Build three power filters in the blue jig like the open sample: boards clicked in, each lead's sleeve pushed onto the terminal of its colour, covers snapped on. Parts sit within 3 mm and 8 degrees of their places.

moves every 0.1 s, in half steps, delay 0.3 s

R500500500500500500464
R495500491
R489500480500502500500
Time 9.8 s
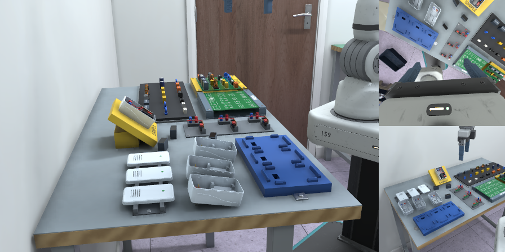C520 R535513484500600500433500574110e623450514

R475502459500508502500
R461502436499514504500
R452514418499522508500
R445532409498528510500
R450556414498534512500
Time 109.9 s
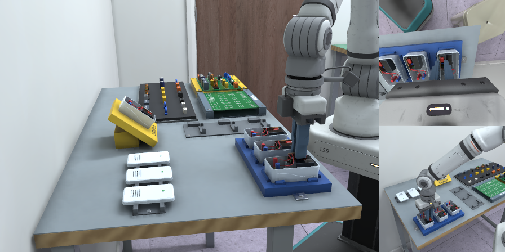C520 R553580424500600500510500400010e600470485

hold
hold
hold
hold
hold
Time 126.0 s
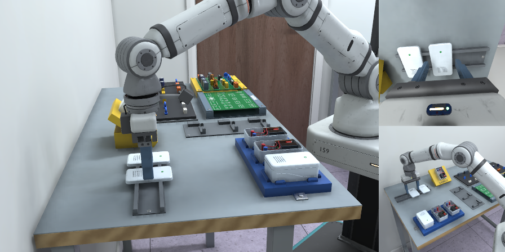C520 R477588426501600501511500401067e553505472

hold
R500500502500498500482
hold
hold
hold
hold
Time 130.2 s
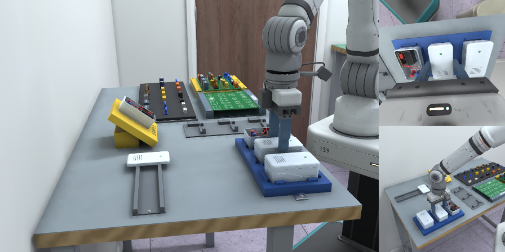C520 R547581441499600500510500400055e601467493

hold
R500500500500500498512
hold
hold
hold
R500492500
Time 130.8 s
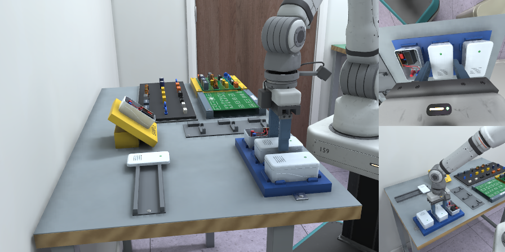C520 R547581441500600500510500400066e601467493

R500480500
R482472501
R451474503
R413484507
R387494508500498500500
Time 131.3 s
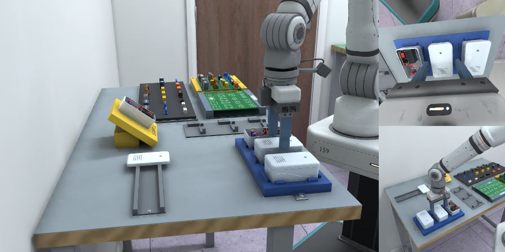C520 R546577441500600500510500400067e602467494

R374498510
R368502509
R368500511500498502500
R368502511
R368502509500498502500
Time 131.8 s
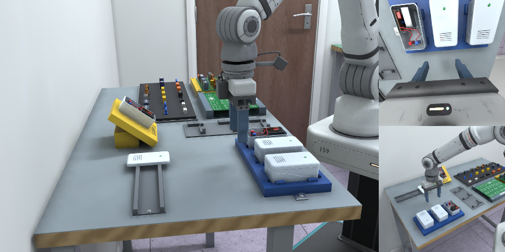C520 R522575443501600500510500401067e590471490

R368502509
R379508509502498500500
R395516508
R424524505500498502500
R457526503
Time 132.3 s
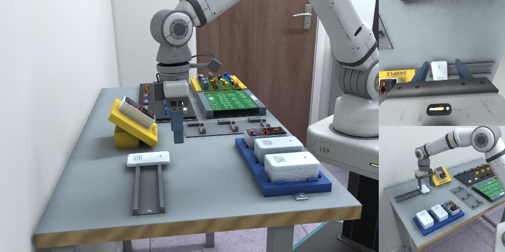C520 R486576446501600500512500401067e564488484

R483520503
R494512499
R498504500
hold
hold
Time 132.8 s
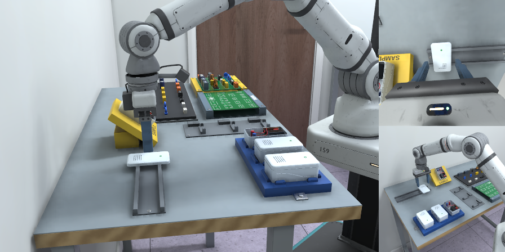C520 R474581446500600500513500401067e555496483

hold
R500516500500502500500
R500530500500506500500
R500540500
R500536500
R500524500
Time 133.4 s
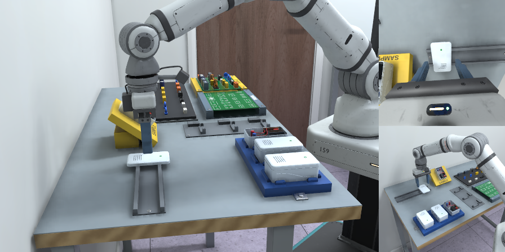C520 R474583446500600500512500401067e555497483

R500510500
hold
hold
hold
R500500500500502500482
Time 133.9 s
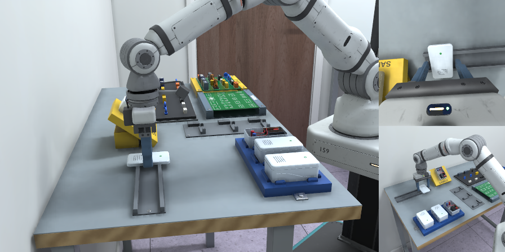C520 R474589446500600500510500401067e553498482

hold
R500500500500500500500
hold
hold
hold
R502496500500500500493
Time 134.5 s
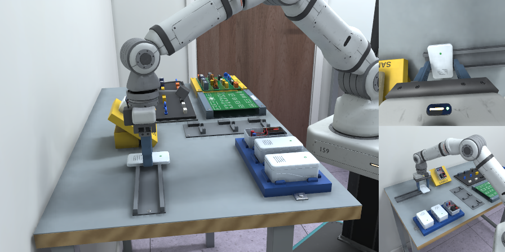C520 R474589446500600500510500400056e553498482

R500484500500500500504
R502466500
R511440504
R529420507
R569426514
R606450523
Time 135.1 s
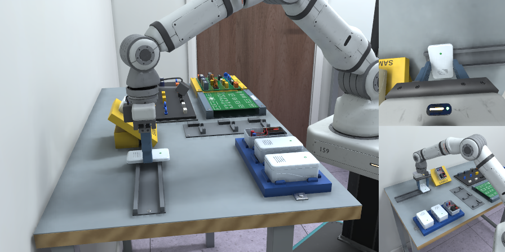C520 R474585446500600500510500401055e555496483

R631476529
R637490530
R639498529
R639498529
R639498531
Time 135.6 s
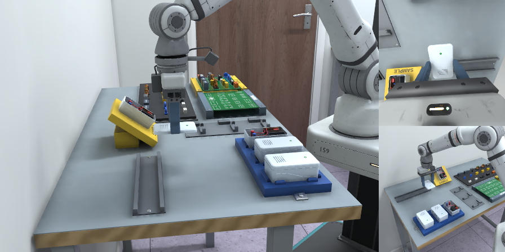C520 R493572451499600500510500400055e572481489

R635500530
R623500526
R608500523500502498500
R578500516
R551500511
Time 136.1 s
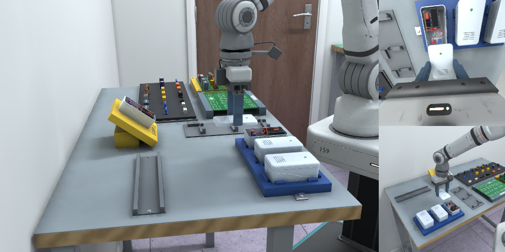C520 R531572459499600500510500401055e602465501

R522500504
R508500501
hold
hold
R494512499
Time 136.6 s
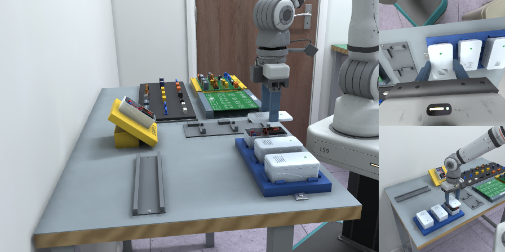C520 R546572462500600500509500400055e611463506

R488526500
R486534500
R492532499
R498524500
R500520500
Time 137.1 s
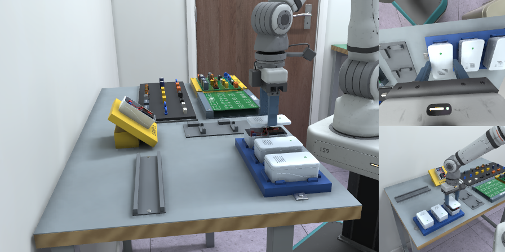C520 R545575462500600500509500400055e609464504

R500522500
R500526500
R500526500
R500522500
R500512500
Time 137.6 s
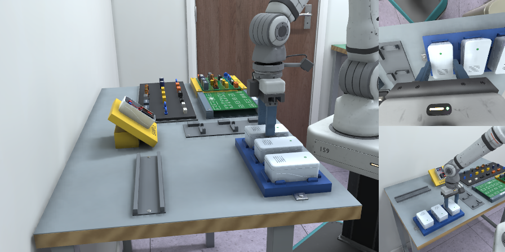C520 R544581462500600500509500400055e605465502

R500502500
R500500500
hold
hold
R500500500500500500515
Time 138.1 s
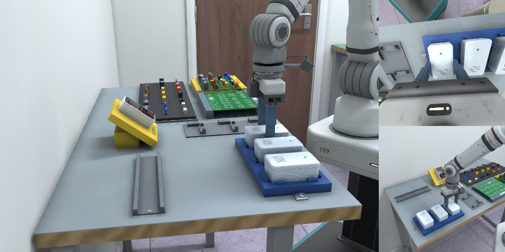C520 R544581462500600500509500400055e605465502

hold
hold
hold
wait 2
R500492500
R498478500
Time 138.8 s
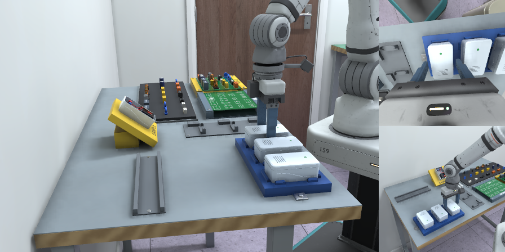C520 R544581462500600500509500400070e605465502

R498454500
R500426500
R500408500
R500400500
R498414500
R498438500
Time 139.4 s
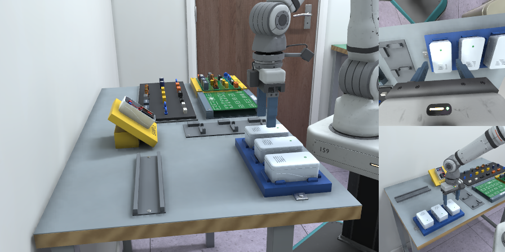C520 R544570462500600500509500400070e612463506

R500466500
hold
R500498500
hold
hold
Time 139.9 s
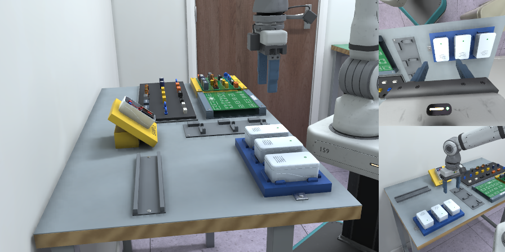C520 R544553462500600500509500400070e617463510

hold
hold
hold
hold
hold
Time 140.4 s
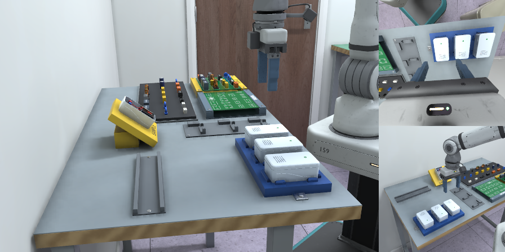C520 R544553462500600500509500400070e617463510

hold
hold
hold
hold
hold
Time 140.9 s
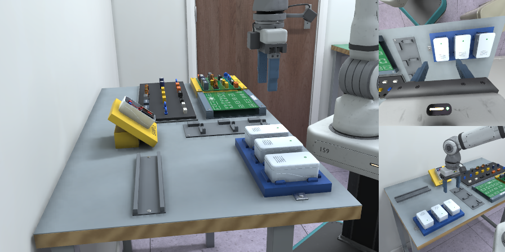C520 R544553462500600500509500400070e617463510

done
